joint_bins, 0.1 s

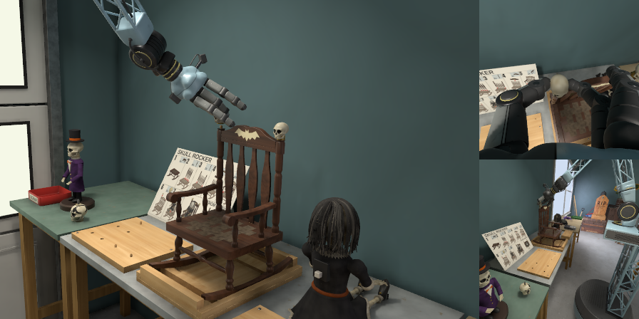R joints 1 18 18 119 71 -23 26, 797 117 452, 78 -9 -62, -6 -100 6, 28, tips 0 -27 175, 30 94 176, 0 25 178, -30 95 176. Torso joints 587. Camera 107 -1022 589, 55 81 -21, 83 -55 4

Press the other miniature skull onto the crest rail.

128 129 128 128 126 127 130 23 128 128 128 128 128 128 128 128 128 128 128 128 128
